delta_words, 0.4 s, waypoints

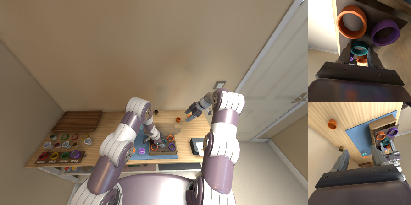R 255 638 516, -45 89 7, -15 0 -99, 66. L 63 787 379, 42 91 5, -14 0 99, 48. Base. Camera 902, 0 69 72, 100 0 0

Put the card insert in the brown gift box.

R right 0 L down 39 away 11 close 2 B500500500
